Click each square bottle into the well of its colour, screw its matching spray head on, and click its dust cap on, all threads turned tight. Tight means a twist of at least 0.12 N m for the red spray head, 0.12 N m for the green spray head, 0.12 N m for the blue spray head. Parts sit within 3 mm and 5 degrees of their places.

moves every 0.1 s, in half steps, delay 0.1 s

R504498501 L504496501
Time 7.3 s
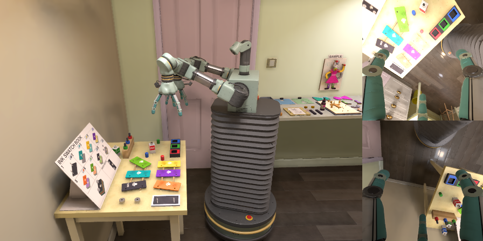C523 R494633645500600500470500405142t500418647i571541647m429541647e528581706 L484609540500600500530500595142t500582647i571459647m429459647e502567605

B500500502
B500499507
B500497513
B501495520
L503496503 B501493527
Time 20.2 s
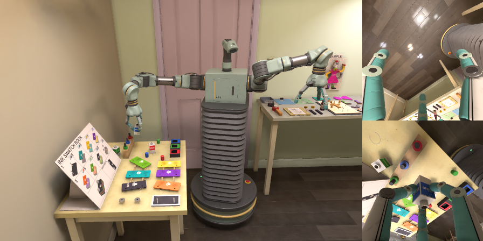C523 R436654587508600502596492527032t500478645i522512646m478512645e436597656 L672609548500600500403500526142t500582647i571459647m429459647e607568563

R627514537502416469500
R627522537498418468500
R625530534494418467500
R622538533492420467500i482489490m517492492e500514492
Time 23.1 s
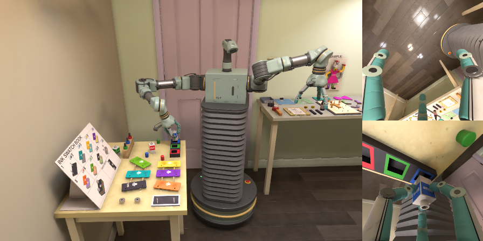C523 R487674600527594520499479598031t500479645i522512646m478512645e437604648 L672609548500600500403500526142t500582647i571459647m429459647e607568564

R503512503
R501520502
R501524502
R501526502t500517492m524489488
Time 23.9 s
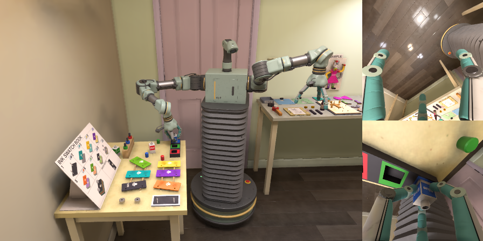C523 R486682600520596520500480598030t500480644i522512645m478511645e437607646 L672609548500600500403500526142t500582647i571459647m429459647e607568564

R498532508i475486487m524488487
hold
R499516510502500499500
R501494511
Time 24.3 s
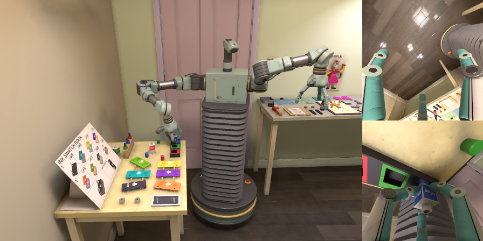C523 R486683599520596519500481598028t500484642i522512645m478510645e438607645 L673609548500600500403500526142t500582647i571459647m429459647e607568564

R504484509
R504484509
hold
hold
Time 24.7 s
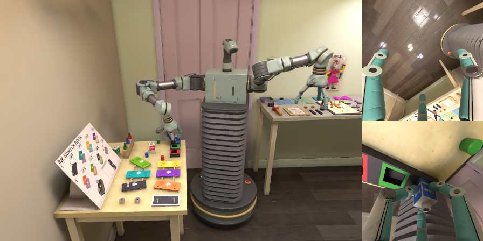C523 R486682599520596519499480598028t500482644i523510646m478509645e437607645 L672609548500600500403500526142t500582647i571459647m429459647e607568564

Rt500515492i475490486m523491487
hold
Rt500508497i487495495m512495495
R502490507t500500501i499500500m500499500
R502480507t500499500i501501500m499501500
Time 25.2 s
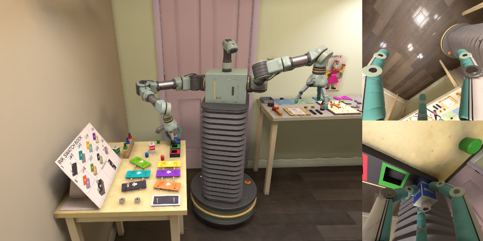C523 R487682600520596519500481598029t500481644i523510646m478508646e437607646 L672609548500600500403500526142t500582647i571459647m429459647e607567564

R502458507t500498500i502502500m498502500e500480500
R499430504503516503500t500498499i503502500m497503500e498468508
R492400498505542512500t500492500i506505500m494506500e499452510
R470394490508574518500t500489500i505506500m494506500
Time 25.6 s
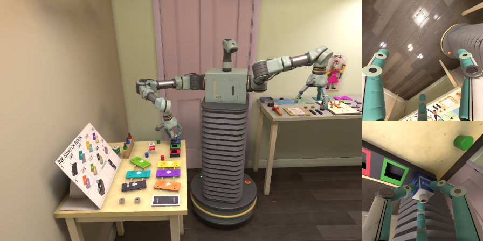C523 R486674600520596519504479598037t500476645i526511646m475510646e437602648 L672609548500600500403500526142t500582647i571459647m429459647e607567563

R439402480510600525500t500490501m496506500
R410422471510618525500t500495501
R393442466510624525500m499502501
R383456464508626525500i500501500
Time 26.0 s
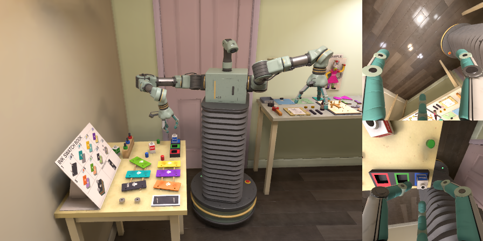C523 R475659596517598514561479577053t500465646i531517646m470516646e436597653 L672609548500600500403500526142t500582647i571459647m429459647e607568564

R379466463509626523500
R380474461505626522500
R378484460503626519500
R378490462502626517500e503496488
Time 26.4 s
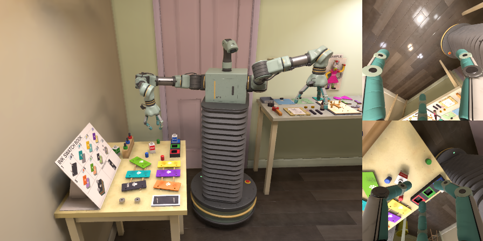C523 R454654589512599507598487513054t500465646i530517646m469517647e436597655 L672609548500600500403500526142t500582647i571459647m429459647e607568563

R378496462500628515500
R378502460498628514500
R378510460497628512500
R380518461496628509500
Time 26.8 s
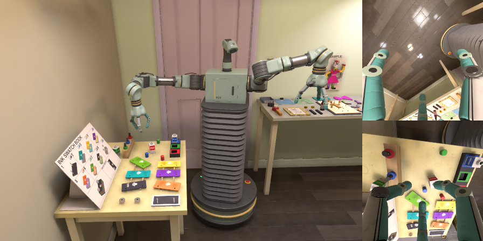C523 R432654582507600501581495441054t500465646i530517646m469517647e436597652 L672609548500600500403500526142t500582647i571459647m429459647e607568564

R382526461492628506500
R386536462491628504500
R389548465489628503500
R402552471489618501500
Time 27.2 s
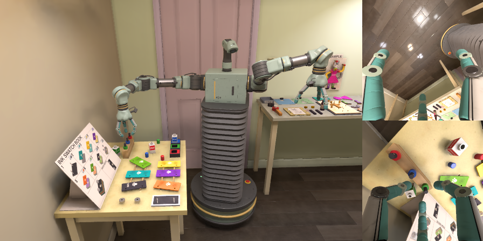C523 R411659575502600494517494402054t500465646i530517646m469517647e438602643 L672609548500600500403500526142t500582647i571459647m429459647e607568564

R425550477490602499500
R453538484492574500500
R477522492494540500500
hold
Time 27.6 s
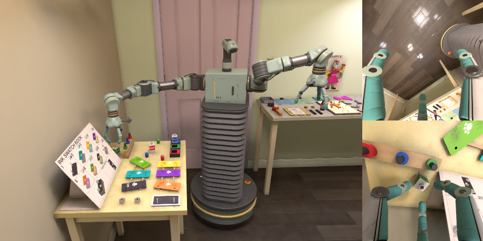C523 R398668571497599489461489408054t500465646i530517646m469517647e441607635 L672609548500600500403500526142t500582647i571459647m429459647e607568564

hold
hold
hold
hold
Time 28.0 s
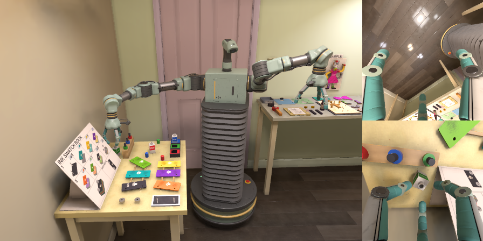C523 R397668571497599488459488410054t500465646i530517646m469517647e441607636 L672609548500600500403500526142t500582647i571459647m429459647e607567564

hold
R506494501
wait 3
R505516503500502500500
R505536503
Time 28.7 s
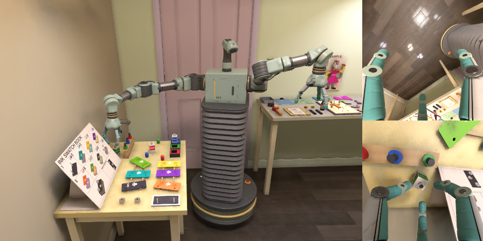C523 R398668571497599488459488410054t500465646i530517646m469517647e441607636 L672609548500600500403500526142t500582647i571459647m429459647e607568564

R505552503
R503552503
R503540503
R503526503
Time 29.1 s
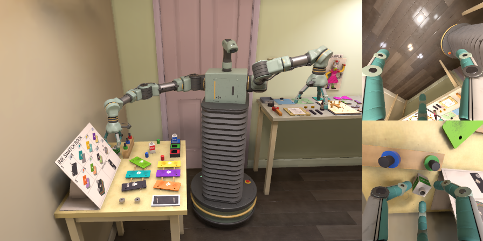C523 R398677571497599488458488410054t500465646i530517646m469517647e441612635 L672609548500600500403500526142t500582647i571459647m429459647e607568564

R503510503
hold
hold
hold
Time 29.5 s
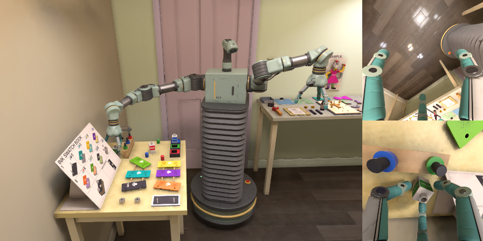C523 R398680571497599488458488410054t500465646i530517646m469517647e441613635 L672609548500600500403500526142t500582647i571459647m429459647e607568564

R501498502t500504500i496498500m505498499
hold
Rt500504500m505498500
Rt500504500i496498500m504498500
Rt500504500i496498500m504498500
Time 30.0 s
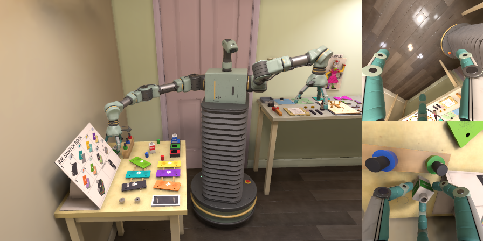C523 R398680571497599488458488410044t500470646i526515646m475515646e441613635 L672609548500600500403500526142t500582647i571459647m429459647e607568564

Rt500504500i496498500m504498500
Rt500504500i496498500m504498500
R504494501500498500500t500504500i501500500m499500500
R504474501502486500500t500504500
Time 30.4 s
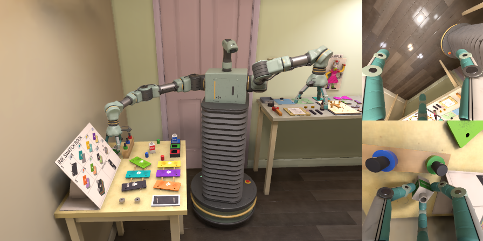C523 R398680571497599488458488410037t500475646i524514647m477513647e441613635 L672609548500600500403500526142t500582647i571459647m429459647e607568564

R504446501502470500500t500502500i496498499m504498499
R503410503503452503500t500507497i487493495m513493495
R509384504503442503500t500512494i480489491m520489491
R531378508505438503500t500514493i479489489m521489489
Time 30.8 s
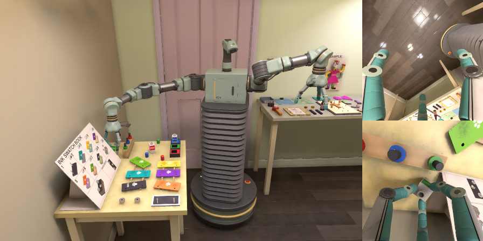C523 R398668571498599489481489403028t500481644i522510646m478510646e441607634 L672609548500600500403500526142t500582647i571459647m429459647e607568564

R557384511506436501500t500509495i480491490
R589412517506436501500t500508496m520492490
R611438518504436499500i480492491
R626468522504436499500t500508497
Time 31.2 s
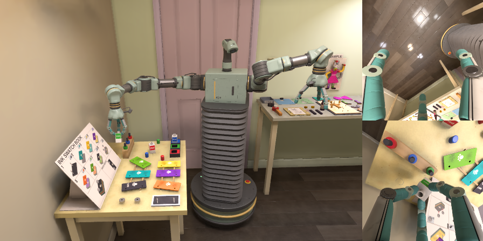C523 R410652573501600492518492402027t500483643i522510645m479509645e439598642 L672609548500600500403500526142t500582647i571459647m429459647e607568564

R633488522502436499500
R635504522502436499500e491496535
R637514521503436497500
R635522520503436497500
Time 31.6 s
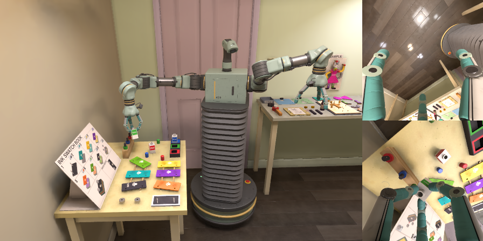C523 R433651576503600495554494416027t500482644i522510645m479509645e437597650 L672609548500600500403500526142t500582647i571459647m429459647e607568563

R633528522501436496500
R631534521501436496500
R629538521500434494500
R627542520500434494500m521493490
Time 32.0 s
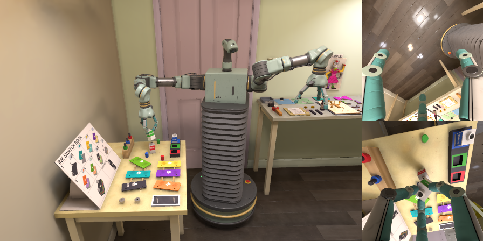C523 R455657579507600497581493442027t500482644i522510645m479509645e437599650 L672609548500600500403500526142t500582647i571459647m429459647e607568564

R625546520500436494500
R623550519499436496500
R619552520497438495500
R601548518497444495500
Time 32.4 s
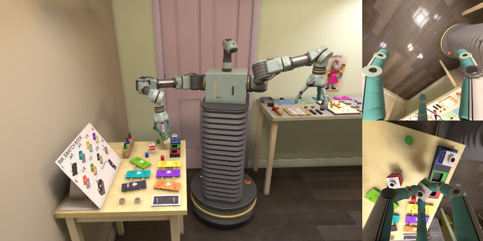C523 R476666582510600500597490478027t500482644i522510645m479509645e438603645 L672609548500600500403500526142t500582647i571459647m429459647e607568564

R579540514497454495500
R547524508499472496500
Ri479493490m521494490
hold
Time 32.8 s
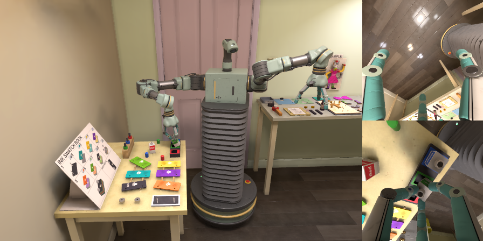C523 R487672584512599501599488498027t500483644i522510645m479509645e439605640 L672609548500600500403500526142t500582647i571459647m429459647e607568564

hold
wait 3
R500498502
hold
hold
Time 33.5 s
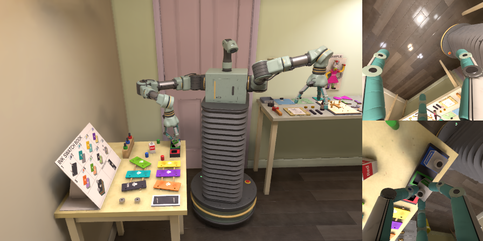C523 R486672584512599501599488498027t500483644i522510645m479509645e439606641 L672609548500600500403500526142t500582647i571459647m429459647e607568564

R500498502
Ri478494490
hold
R501496502500500502500
R503492503499500510500
R506488501500498523500e513478466
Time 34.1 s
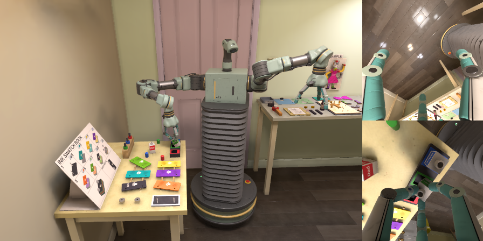C523 R486672584512599501599488498027t500483644i522510645m479509645e439605640 L672609548500600500403500526142t500582647i571459647m429459647e607568564

R510486501502498533500e522464448
R510488501502498542500m522495491e532462432
R512490501501500546500
R510490501500500548500
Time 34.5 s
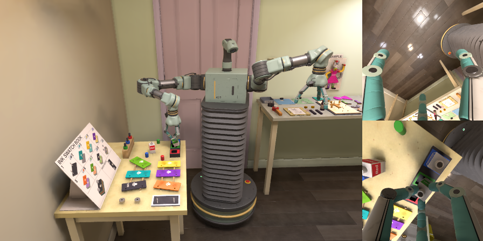C523 R487670584492600502600508499027t500483644i522510645m479510646e443599631 L672609548500600500403500526142t500582647i571459647m429459647e607568563

R510494501499500543500t500507497m523494490
R508496502501498535500
R505498503500498523500
R501496502
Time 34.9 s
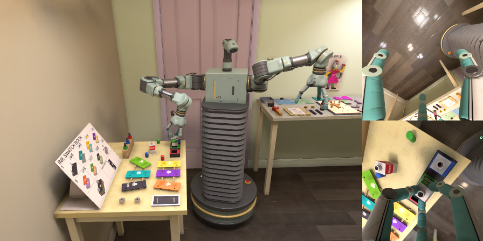C523 R487670584469595502595531500027t500483644i522510645m479510646e450595620 L672609548500600500403500526142t500582647i571459647m429459647e607567563

hold
hold
hold
hold
hold
